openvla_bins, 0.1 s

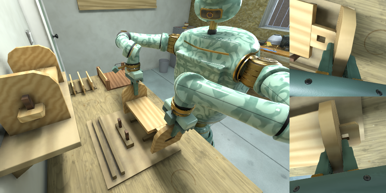R -51 -24 753, 3 87 49, -49 -42 77, 16. L 99 125 529, -10 72 69, 48 64 -60, 16. Base. Camera 555, 0 -83 -56

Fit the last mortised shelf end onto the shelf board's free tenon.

128 128 128 128 128 128 0 127 126 129 123 129 126 1 128 128 128
